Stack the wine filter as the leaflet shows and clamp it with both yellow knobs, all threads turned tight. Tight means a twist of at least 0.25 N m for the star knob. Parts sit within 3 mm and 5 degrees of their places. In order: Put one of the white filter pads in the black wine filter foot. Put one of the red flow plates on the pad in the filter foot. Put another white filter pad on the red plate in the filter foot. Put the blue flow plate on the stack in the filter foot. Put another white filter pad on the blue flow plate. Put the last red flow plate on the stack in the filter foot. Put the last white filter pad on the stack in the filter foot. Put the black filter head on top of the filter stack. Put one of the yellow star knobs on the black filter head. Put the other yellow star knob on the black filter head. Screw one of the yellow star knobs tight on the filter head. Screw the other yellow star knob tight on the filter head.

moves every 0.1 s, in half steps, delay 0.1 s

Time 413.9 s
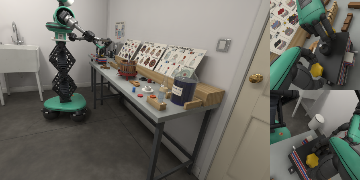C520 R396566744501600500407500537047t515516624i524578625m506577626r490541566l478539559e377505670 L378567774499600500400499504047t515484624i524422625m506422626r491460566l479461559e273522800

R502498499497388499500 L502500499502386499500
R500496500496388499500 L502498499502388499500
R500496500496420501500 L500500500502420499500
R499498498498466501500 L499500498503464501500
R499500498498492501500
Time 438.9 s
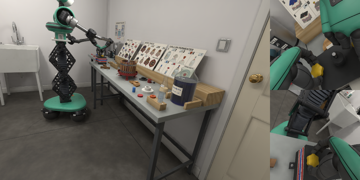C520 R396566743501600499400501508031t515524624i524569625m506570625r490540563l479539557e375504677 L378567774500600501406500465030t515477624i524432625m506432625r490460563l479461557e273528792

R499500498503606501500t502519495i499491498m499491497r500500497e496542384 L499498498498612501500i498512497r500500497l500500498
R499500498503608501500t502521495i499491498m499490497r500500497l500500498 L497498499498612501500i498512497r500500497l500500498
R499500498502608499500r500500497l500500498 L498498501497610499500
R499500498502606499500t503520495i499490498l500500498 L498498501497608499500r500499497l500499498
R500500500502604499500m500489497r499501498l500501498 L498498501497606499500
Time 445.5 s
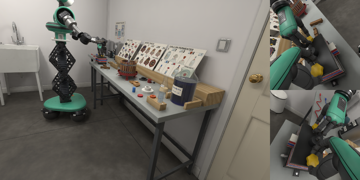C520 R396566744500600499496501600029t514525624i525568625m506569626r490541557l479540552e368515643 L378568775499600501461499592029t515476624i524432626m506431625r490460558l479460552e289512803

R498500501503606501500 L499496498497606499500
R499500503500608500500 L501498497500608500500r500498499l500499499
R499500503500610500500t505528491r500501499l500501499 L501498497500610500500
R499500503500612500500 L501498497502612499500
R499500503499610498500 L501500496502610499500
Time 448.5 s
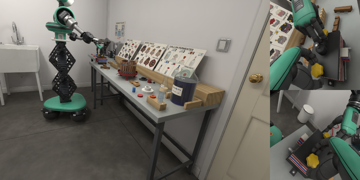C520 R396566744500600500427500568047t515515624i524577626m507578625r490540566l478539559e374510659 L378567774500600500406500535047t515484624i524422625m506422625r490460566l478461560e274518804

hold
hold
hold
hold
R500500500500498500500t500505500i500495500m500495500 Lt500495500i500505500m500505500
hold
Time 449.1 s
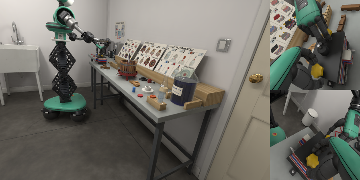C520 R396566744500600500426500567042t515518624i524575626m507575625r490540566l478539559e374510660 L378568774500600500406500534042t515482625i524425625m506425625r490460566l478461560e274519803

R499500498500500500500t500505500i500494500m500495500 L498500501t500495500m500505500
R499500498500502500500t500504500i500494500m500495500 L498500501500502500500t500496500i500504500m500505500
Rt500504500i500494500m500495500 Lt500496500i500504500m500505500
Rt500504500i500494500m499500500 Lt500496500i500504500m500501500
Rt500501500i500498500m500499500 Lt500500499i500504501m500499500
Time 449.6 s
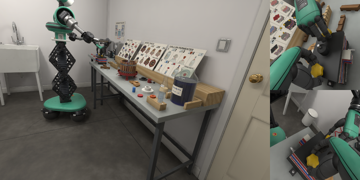C520 R396566743500600500427500568033t515522625i524569626m506571626r490540566l478539559e374510659 L378568774500600500406500535033t515478624i524430626m506428626r490460566l478461560e274519803

Rt501514497i499492498m500492498r500500499l500500499 Lt500493498i499502499m500505498
Rt502525492i498486495m500486495r500500497l501500497 Lt502479494i499508497m499512496r500500497l501500498
R500500500500506500500t502522494i498487496m499488496 L500500500500504500500t502472492i498512496m499515495
R500500500500534500500t502525492i498486496m499487495r500500497l501501497 L500498500500534500500r500500497l501500497
R500500500500566500500t503526492i498486496r500500497 L500498500502568499500r500500497
R500500500500592500500t503528491i498485496m500487495l500500498 L500498500500594500500t502473491i499513497m500514495r500500497l501500498
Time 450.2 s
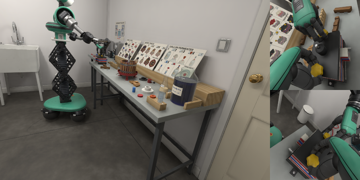C520 R396567743500600499446501584029t514524624i524567625m506569625r490540562l479540556e373512653 L378568774500600501418499557029t516475624i523431625m505431625r490460562l479461556e277516805

R500500500502606499500t504530490i498484495m500485495r500500497l500500498 L500498500500606500500t501473491r500500497l500500498
R500500500502608499500t504532488i497483494m500484494l500500498e456536445 L502498499499608498500t501470489i499515496m501516494r500500497l500500498
R500500500503608501500t506535486i497481494m499483493r500501497l500501498 L501500497499608498500t500472490i498514496m501515494l500500498
R501500502503610501500l500501498e443552497 L499500498500610500500t499474491i498513497m500514495r500499497l500499498
R503500501500608500500m499482492 L499500498500606500500t499470489i498515496m500515494l500499498
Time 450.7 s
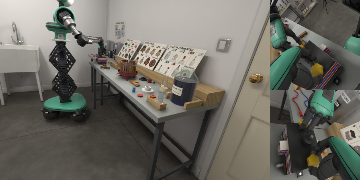C520 R395567744499600500548500588028t511525624i525566625m506570625r490541557l479541552e361522641 L378568775500600500512500599029t519475624i523431625m505431625r490459558l479460553e300508799

R504498499500574500500t509535486r499501499l500501499 L499498498500570500500t499466487i498516495m500517493
R504498499499530498500 L497498499501530502500t497465485i498517494m500517493r499499499l500499499
Lt495465485
Rt512535486r500501499l500500499 Lt494465486r500498499l500499499
R503498497499506498500 L497498499502504499500
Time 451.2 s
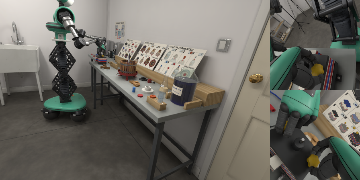C520 R395567744500600500566500575028t511524624i525566625m507570625r490542556l478542551e356526644 L378568775500600500533500594028t521475624i522431625m505432625r490458556l478459551e309504794

R504498499498540501500 L497500499502524499500
R504500499499574503500 L499500498500544500500t493465485i500517495
R502498499500562500500t512536486i496482493r500501500 L499500498500536500500
R501498497 Lt491465485
Rt516536485
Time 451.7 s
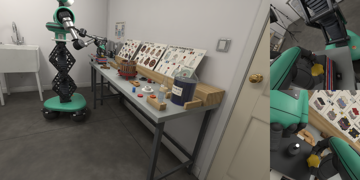C520 R395567745500600501589500546028t509525624i525565625m507570625r490543556l478542551e350531652 L378568775500600500553500585028t521475624i523431625m505432625r490457556l478458551e315501790

hold
R503498497498506501500 L497500499500506500500t490465485
R503498497498530501500 L497500499500528500500
R501500497500556500500t517536485i495482493 L499500498500548500500t489465485
R501500497500548500500 L499500498500540500500
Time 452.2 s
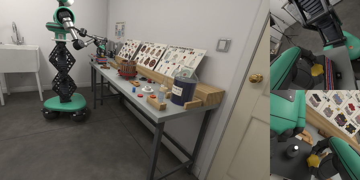C520 R395567745500600501596500528028t510525624i525566625m507570625r490543556l478542551e347533656 L378568775500600500566500575028t520475624i523431625m505432625r490457556l478458551e318499786

R501498497
Rt518536485i496481493
Lt488465485m501516493
L499500496503506501500
Rt519537484 L499500496502526499500
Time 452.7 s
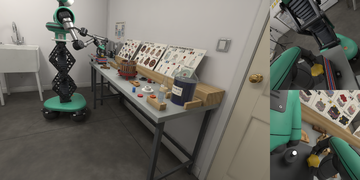C520 R395567745500600500598500520029t510525624i525566625m507570625r490543556l478542551e347533659 L378568775500600500571500570028t519475624i523431625m505432625r490457556l478458551e320498784

L499502496500548500500
L499502496500540500500
L499500496500520500500
hold
hold
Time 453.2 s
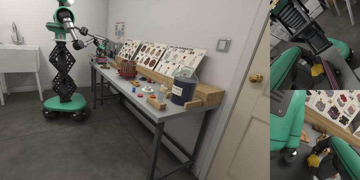C520 R395567745500600500598500520029t511524624i525567625m507570625r490543556l478542551e347533659 L378568775500600500585500553028t520475624i523431625m505432625r490457556l478458551e323496779

Lt494480494i500509498m501509497e506492498
Lt499498500i500501500m500501500
Lt499501500i500499500m500499500
L497502499t498501500i500499500m500498500
Rt519537484i496480492 Lt497501500i500498500m500498500
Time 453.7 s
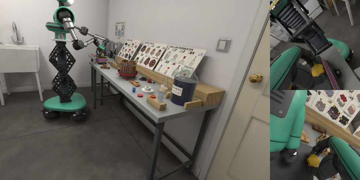C520 R395567745500600500598500520029t511525624i525567625m507570625r490543556l478542551e346533659 L378568775500600500586500552033t522478624i524429625m505431625r490457556l478458551e323495779

Lt498502500i500497500m500497500
Lt496508500i500492500m500492500r500502502l500501501
Lt494515499i500487500m501487500r500502506l501502505
L500492500t495515499i500486500m501486500r500500505l500501504
L500484500t497509500i500492500m501491500r500501503l500501503
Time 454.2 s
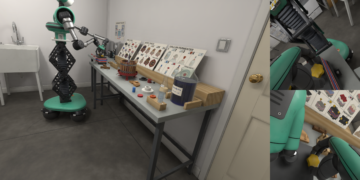C520 R395567745500600500598500520029t512524624i525567625m507570625r490543556l478542551e346533659 L378567775500600500586500551059t516491624i524416625m505418625r490459561l479460555e323495780

L498472501t499502500r500500502l500500502
L494464500e488490535
L486452502500496500500t500499500r500500502l500500502e477488553
L474440504500490500500r499500502e466484571
L456436507500482500500l500500502e450478589
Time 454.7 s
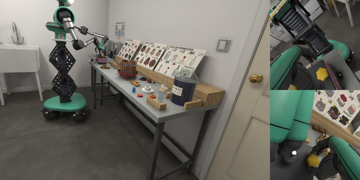C520 R395567745500600500598500520029t512524624i525567625m507570625r490543556l478542551e346533659 L374555775501600501583499555065t515493624i524413625m506414625r490459564l478461558e318492792

L442438508499474503500r500500502e433482590
L426444510499462503500l501500501e414494587
L416450511499454503500e398500584
L412458513498450501500r500501501l501501501e389498574
L416468511498450501500e387496560
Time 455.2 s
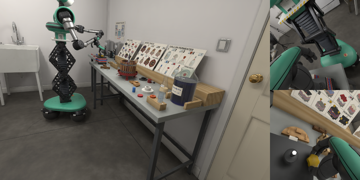C520 R395567745500600500598500520029t512524624i525567625m507570625r490543556l478542551e347533659 L356543778501600501561499580065t515493624i524413625m506414625r490459566l479461559e294490815

L428474510499456503500
L442482508499462503500
L458486505498472501500
L471490503498482501500
L485496500
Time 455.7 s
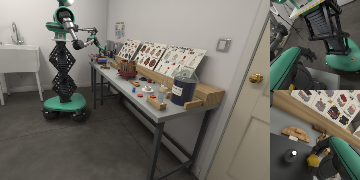C520 R395567745500600500598500520029t512524624i525567625m507570625r490543556l478542551e346533659 L341538780500600500534500594065t515493624i524413625m506414625r490460566l479461560e273488823

L496498499
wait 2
Rt513528491i497484495m499486495
Rt506510498i498495499m499495499
Rt500499500i500501500m500501500
R501500497500504500500i500501500m500501500
Rt501499500i500502500m500502500
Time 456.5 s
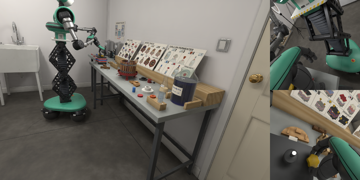C520 R395567744500600500598500519033t511522624i525569625m507571625r490543556l478542551e346533659 L341538780500600500533500594065t515493624i524413625m506414625r490460566l479461560e273488823

R498500501500498500500t501499500i499502500m500503500
R498500501500476500500t502494500i499505500m500506500r500499501l500499501
R498498501499452498500t503491500i499509500m500508500r500500503
R499498498499426498500t503494500i499507500m500505500r500498506l501498505e537478438
R499500498500406500500t502499500i500503500m500501500r500499503l501499504
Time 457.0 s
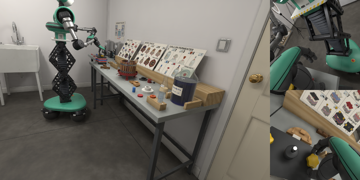C520 R395567744501600500587500549049t514514624i524577626m507579625r490542559l478540553e351530651 L341538780500600500533500594065t515493624i524413625m506414625r490460566l479461560e273488823

R499500498500398500500r500497504l501498504
R498498501500398500500r500498504l500499504
R500498500501396502500l500500504
R502498499503404501500
R502496499504440501500r500501501
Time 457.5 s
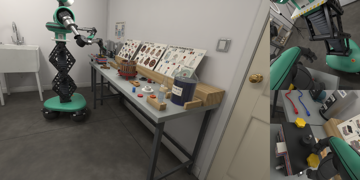C520 R395567744501600499514501599048t515515624i524578626m507578625r490539565l478539559e365518642 L341538780500600500533500594065t515493624i524413625m506414625r490460566l479461560e273488823

R500498500503476501500r500501501
hold
hold
Rt500503500i499497500m500497500
Rt500505500i499495500m500495500
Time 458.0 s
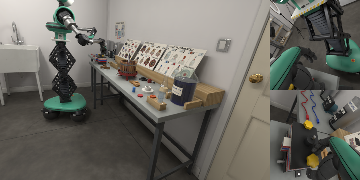C520 R395567744500600500504500600044t515517624i524576626m507577625r490540566l478539559e366517642 L341538780500600500533500594065t515493624i524413625m506414625r490460566l479461560e273488823

R500498500i500495500m500495500
R500498500500502500500t500504500i500495500m500495500
Rt500503500i500495500m500495500
Rt500503500i500494500m500495500
Rt500504500i500494500m499500500
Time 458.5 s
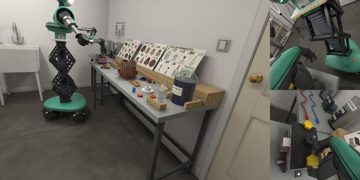C520 R395566744500600500505500600033t515521624i524568626m506570626r490540566l478539559e366517642 L341538780500600500533500594065t515493624i524413625m506414625r490460566l479461560e273488823

Rt500506499i500497499m499497499
R499500498t502520495i499491497m499490496r500500498l501500498
R499500498500502500500t502527492i498487496m500486495r500500497
R500498500500518500500r500500497l501500497
R500498500500540500500t502526492i498485496m500486495r500500497
R500498500500562500500t504527492r500500497l501500498
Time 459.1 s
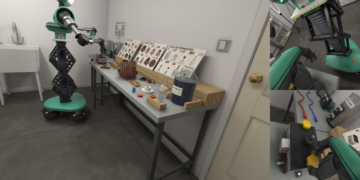C520 R395567744500600500519500598029t512524624i524567625m506569625r490540562l479539556e365519641 L341538780500600500533500594065t515493624i524413625m506414625r490460566l479461560e273488823

R502498499500572500500t507531489i497484495m499484494r500500497l500500498
R504498499502550499500t511534487i497484494m499481493r500500497l500500498
Rt516536486i496484494m499480492l500500498
Rt520536486r500501498l500501498
Rt521536486m498479492r500501498l500501498
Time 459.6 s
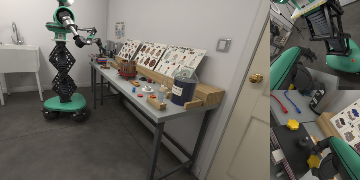C520 R394567744500600501550499587027t504525623i525564625m508570625r490540558l479540553e360523642 L340538780500600500533500594065t515493624i524413625m506414625r490460566l479461560e273488823

R508498498498504501500t516528492i497488496m498484494
Rt506510499i499496499m499494499r500499500l500499500
Rt499500500i500501500m500501500r500499501l500499501
Rt500499500m500501500
R505500496t500499500i499502500m500502500r500500501
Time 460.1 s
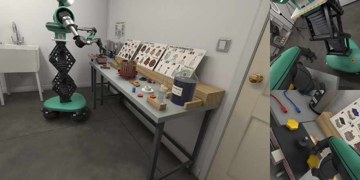C520 R395567744499600500551500586031t504523623i526567625m508571626r491540558l478539553e360523642 L341538780500600500533500594065t515493624i524413625m506414625r490460566l479461560e273488823

R501500497t500498500i499501500m500502500
Rt502494500i499505500m500505500r500500502l501500501
Rt506490501i500512500m499510500r500500503l500500503
Rt508487501i498519500m499514500r500500503l500500503
R498494501t507489501i499514500m499512500
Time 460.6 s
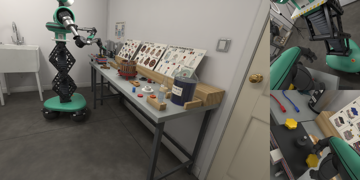C520 R395567744500600500551500586053t509513624i525580625m508582626r491540561l478539556e360523642 L341538780500600500533500594065t515493624i524413625m506414625r490460566l479461560e273488823

R500486500t505493500i499507500m499505500r500500502l500500502
R499476498t503497500r500500502
R501468496l500500502
R502454487t501500500r499500502
R503444476l501500502
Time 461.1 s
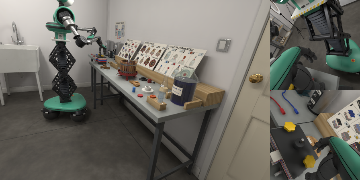C520 R395558742500600500551500586066t514507624i524587625m507587626r490540564l478539558e361521641 L341538780500600500533500594065t515493624i524413625m506414625r490460566l479461560e273488823

R503440461r500500502
R506442446r500501501
R507446429
R509450415
R510458409
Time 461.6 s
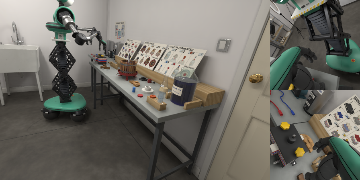C520 R397544727500600500551500586066t515507624i524587625m507587626r490540566l479539560e363513626 L341538780500600500533500594065t515493624i524413625m506414625r490460566l479461560e273488823

R510466409
R509474420
R507482435
R507488454
R503492470
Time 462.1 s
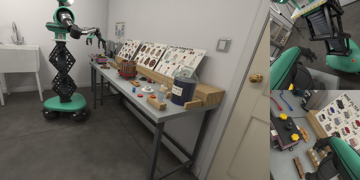C520 R399537708500600501551500586066t515507624i524587625m507587626r490540566l479539560e359498608 L341538780500600500533500594065t515493624i524413625m506414625r490460566l479461560e273488823

R502496485
hold
hold
hold
hold
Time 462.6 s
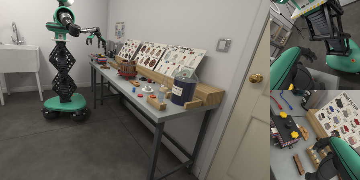C520 R399537706499600500551500586066t515507624i524587625m507587626r490540566l479539560e359496606 L341538780500600500533500594065t515493624i524413625m506414625r490460566l479461560e273488823

hold
hold
hold
hold
hold
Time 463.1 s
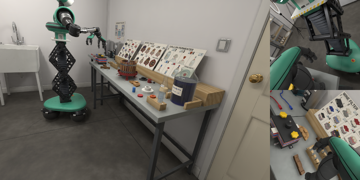C520 R399537706499600500551500586066t515507624i524587625m507587626r490540566l479539560e359496606 L341538780500600500533500594065t515493624i524413625m506414625r490460566l479461560e273488823

done
